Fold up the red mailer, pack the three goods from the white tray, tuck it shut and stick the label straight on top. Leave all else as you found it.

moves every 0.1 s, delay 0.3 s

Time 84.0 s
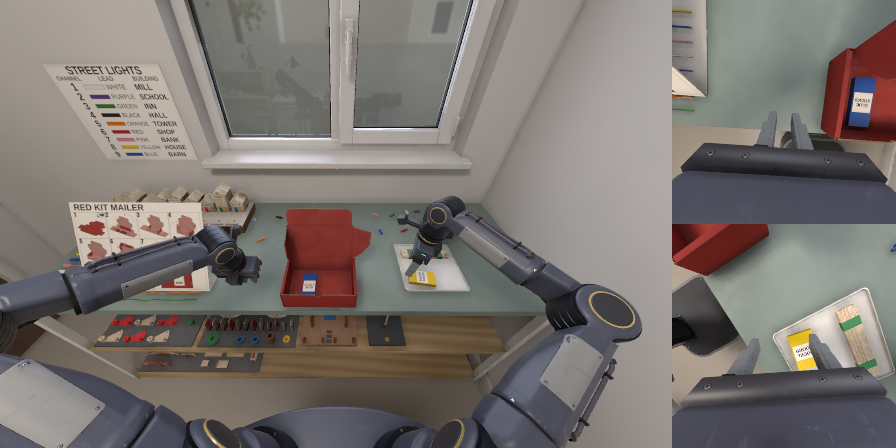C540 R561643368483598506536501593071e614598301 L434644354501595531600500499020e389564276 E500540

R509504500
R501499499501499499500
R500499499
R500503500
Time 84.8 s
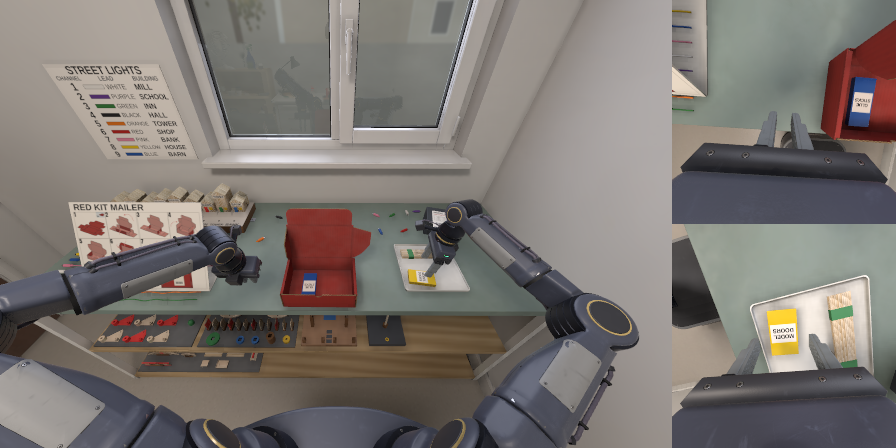C540 R575650371483599503516500599071e617604299 L434644354501595531600500499020e389564276 E500540

R500515499e501510500
R499509499
hold
R500500499
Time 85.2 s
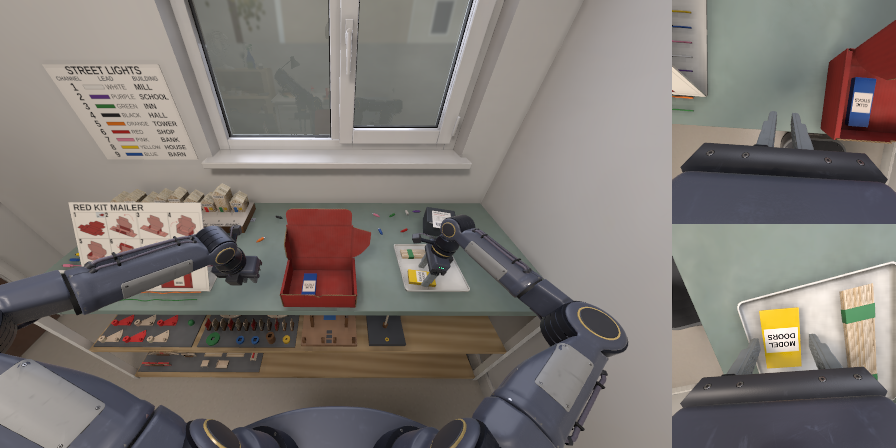C540 R576663372483599502516500599071e618611299 L434644354501595531600500499020e389564276 E500540

hold
hold
R499499499500500500460
R499499499500500500460
R500499499500500500460
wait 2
R500500500500500500460
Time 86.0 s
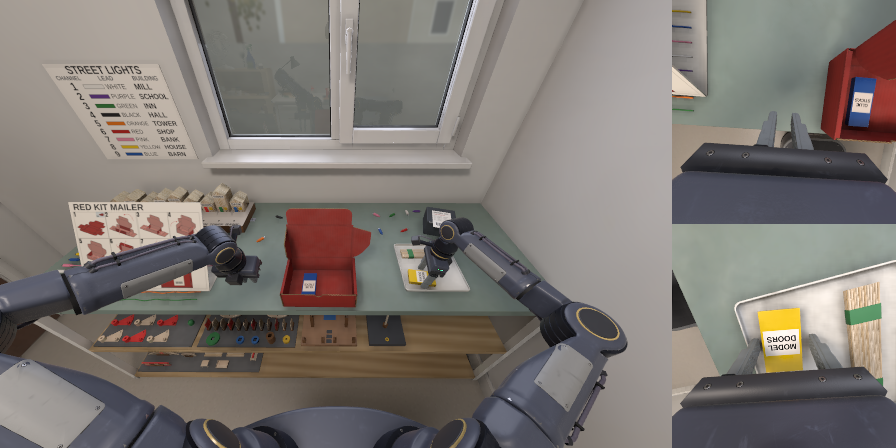C540 R576665372483599503516500599071e618611299 L434644354501595531600500499020e389564276 E500540

R500500500500500500490
R499499499500500500490
R499496499500500500490
R496480499500503500500
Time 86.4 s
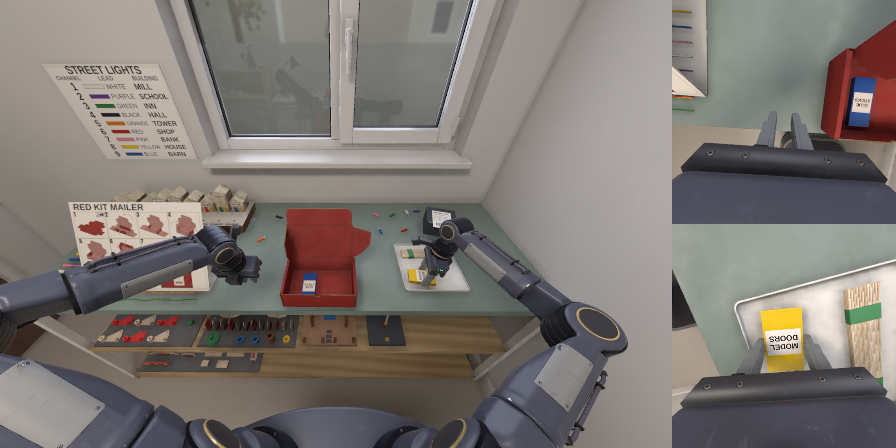C540 R576665372483599502516500599053e618611299 L434644354501595531600500499020e389564276 E500540

R492463499501506500500e497482501
R485460499501511500500e495481503
R477467497500516500500
R471475492499519500500
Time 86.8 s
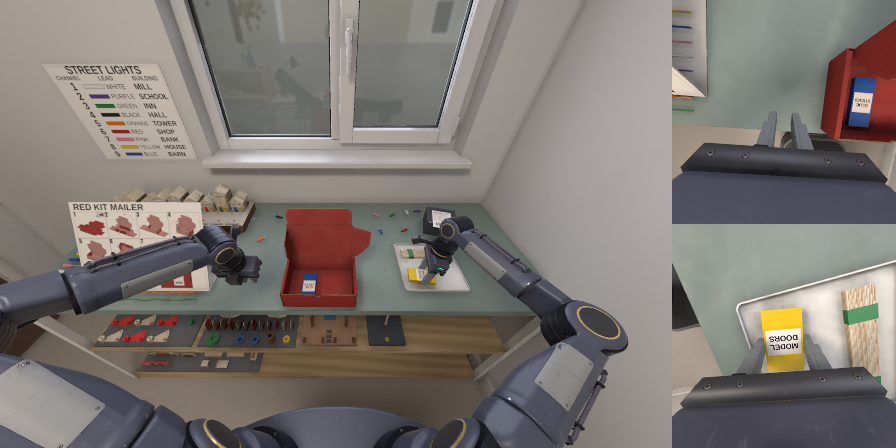C540 R575662372483598502518501598053e618609299 L434644354501595530600500499020e389564275 E500540

R469482486500519500500
R468485482500518500500e496487500
R466487481500518501500
R465490483500519501500
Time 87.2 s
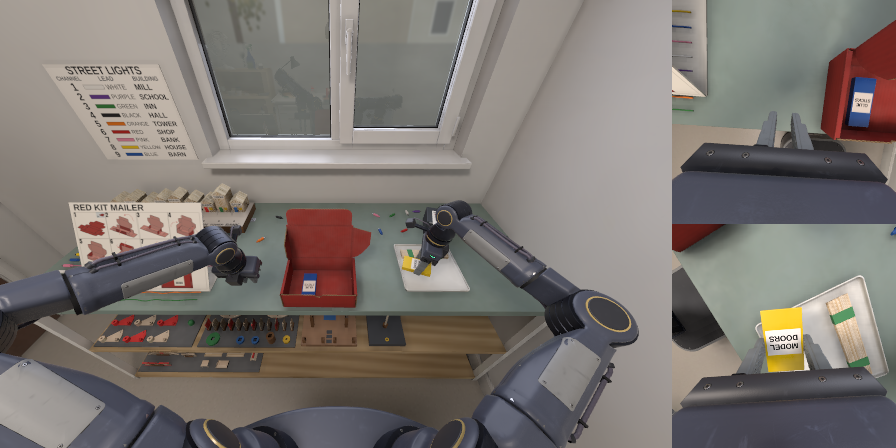C540 R566648370484599506539500592053e615601300 L434644354501595531600500499020e389564276 E500540

R463492484500519500500
R462495488499519500500e484487513
R462497491499519500500e481491517
R460498493500519501500e478492519
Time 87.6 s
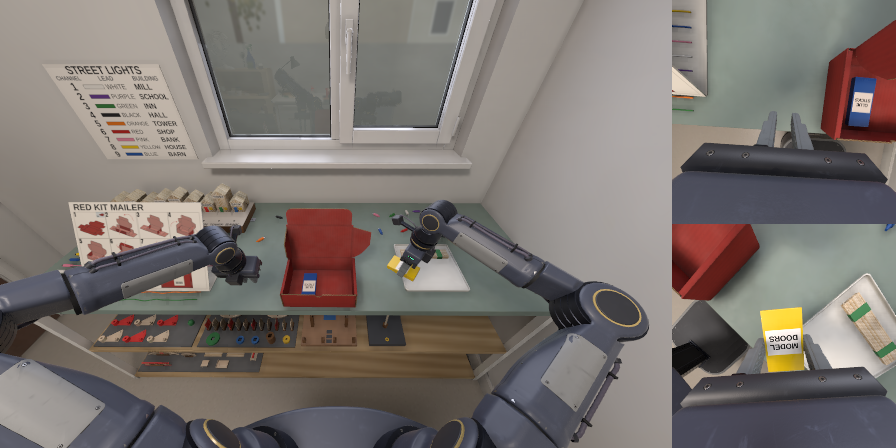C540 R551643363487598511563500578053e613594300 L434644354501595530600500499020e389564276 E500540

R459498494501519500500e475490519
R461498496500518500500e471490520
R460498498500518500500e468491521
R460498499500519501500e466493521
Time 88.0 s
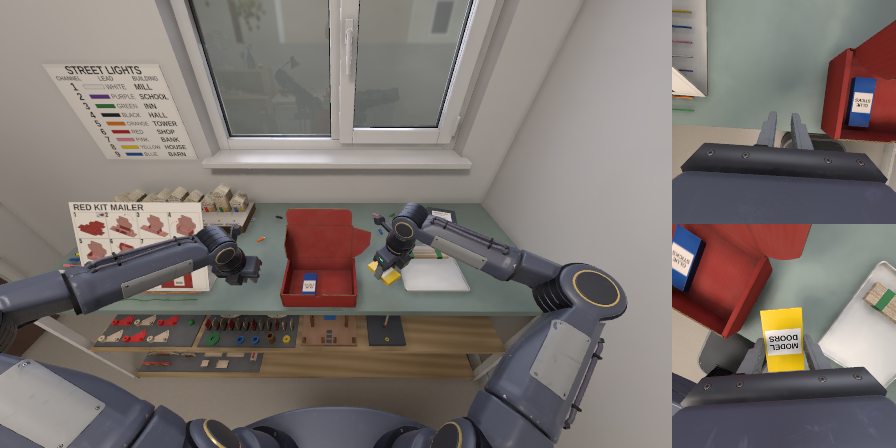C540 R534641359490599514582500557053e605588307 L434644354501595531600500499020e389564276 E500540

R460498499500519501500e464494520
R460498499500519500500e462495518
R461499499501518500500e460497517
R464506500501517500500
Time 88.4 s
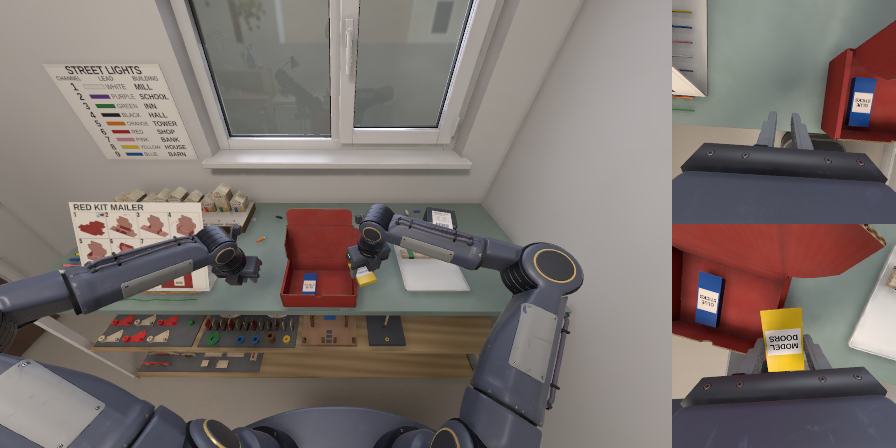C540 R517641358495599516595500532053e591584316 L434644354501595531600500499020e389564276 E500540

R471516502500514500500
R484531506500507501500
R496543508e495523511
R502545505e500525510
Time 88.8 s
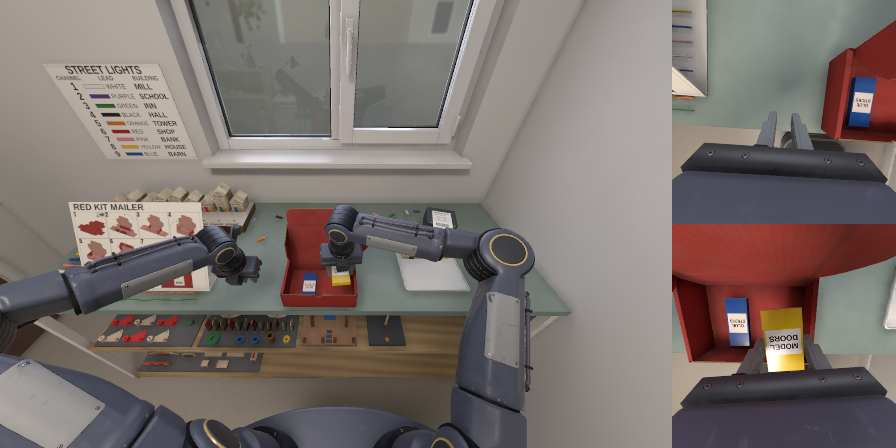C540 R501642358500599517600499506053e575583323 L434644354501595531600500499020e389564276 E500540

R502538501e501520507
R501524499501500500500e500513504
R501513499
R500503499
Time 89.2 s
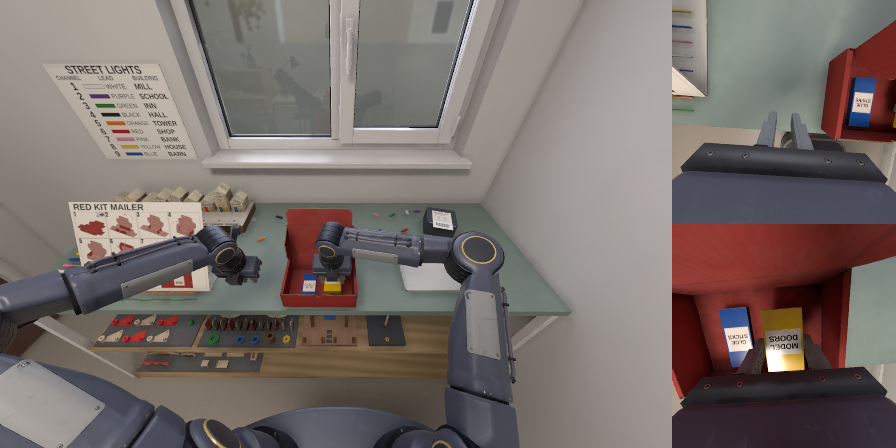C540 R496656361500599517600500499053e570591328 L434644354501595531600500499020e389564276 E500540

hold
hold
hold
hold
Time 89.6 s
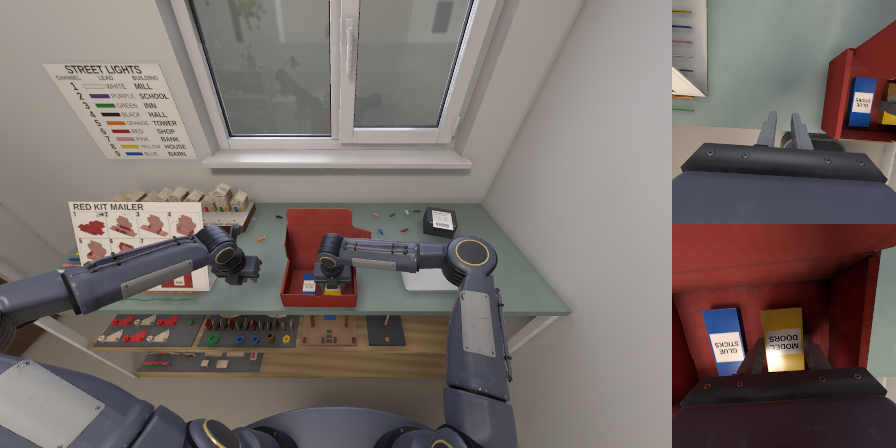C540 R496665361500598518600500499053e570594329 L434644354501595531600500499020e389564275 E500540

R501499499
R502499500
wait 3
R501499499500500500510
R501498499
R500497499
R500492499
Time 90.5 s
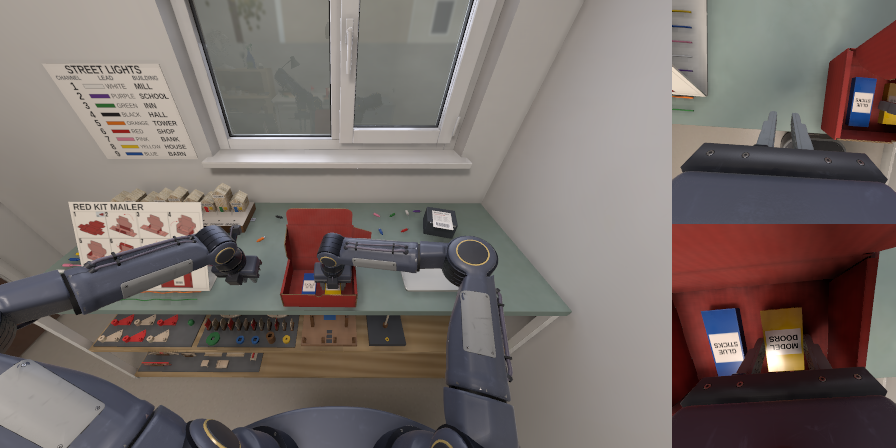C540 R497665361500598517600500499053e570594329 L434644354501595531600500499020e389564275 E500540

R500475498
R502458496e503481493
R508452495500496500500e509479490
R516458494499490499500e515482488
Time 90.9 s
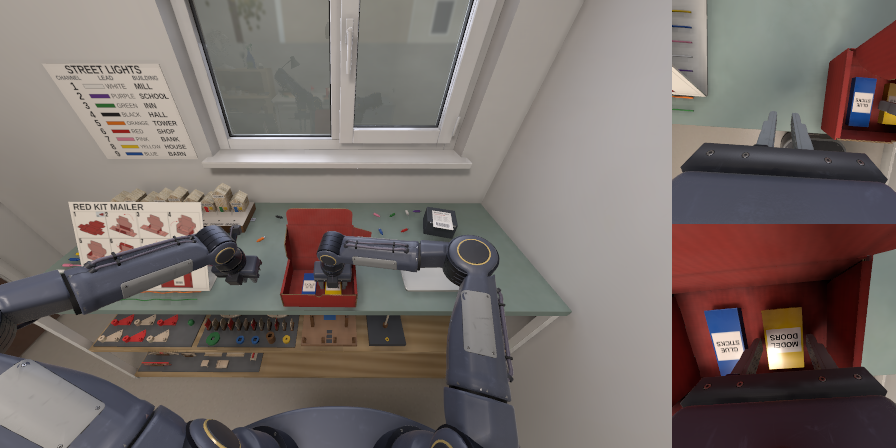C540 R497663361500598517600500499063e570593328 L434644354501595530600500499020e389564275 E500540

R527470495498486498500e524488486
R536481496498484499500e531495485
R542491498498483499500e536500483
R544497498499482498500e536503482
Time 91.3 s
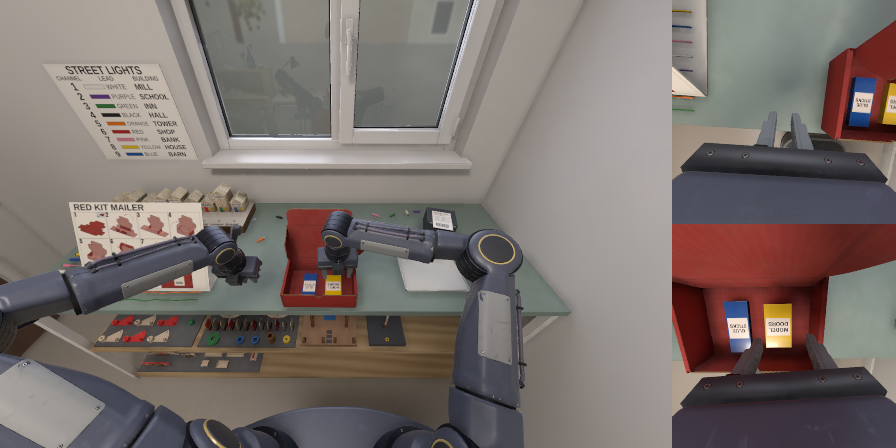C540 R500646359499599517600500506063e574585324 L434644354501595531600500499020e389564276 E500540

R545499498499482498500e535504481
R545500499498482498500e532505481
R546501501498482498500e529506481
R546500504498482498500e527507481
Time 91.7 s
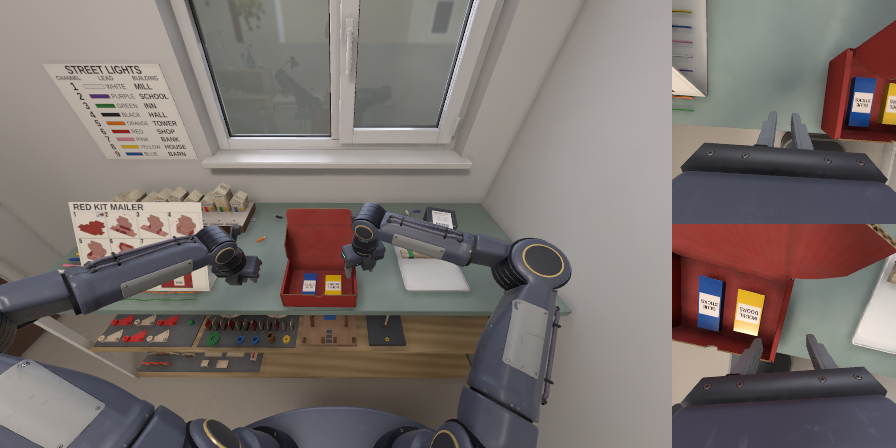C540 R517641358497599514595498532063e589584317 L434644354501595530600500499020e389564276 E500540

R544500506499482499500e523508483
R544501509499482498500e520509485
R539502516499482498500e512512494
R535502524498482498500
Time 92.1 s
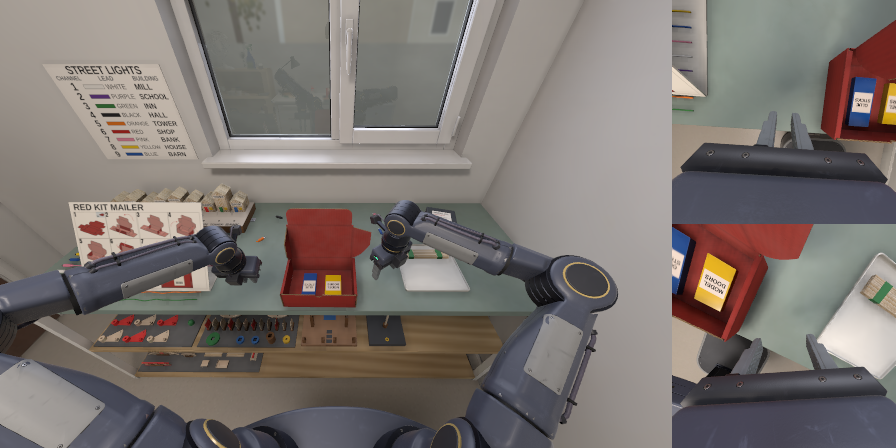C540 R536641359496599511583497556063e602586308 L434644354501595531600500499020e389564276 E500540

R530502530498483498500
R527502534499483498500
R527502535499482498500
R527502535499481498500e485513520
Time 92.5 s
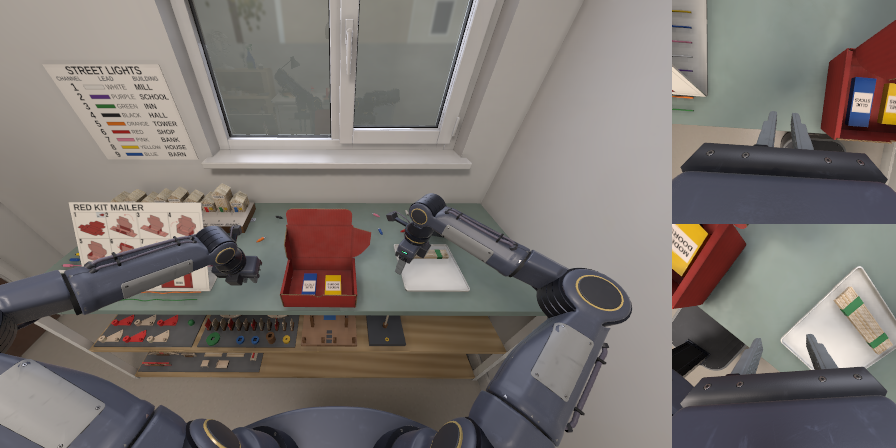C540 R555642368496600507562497578063e608591304 L434644354501595531600500499020e389564276 E500540

R527503536499482498500e482513520
R527503536500482498500e479510521
R527502535500482498500e474508523
R527504532499482498500e470508522
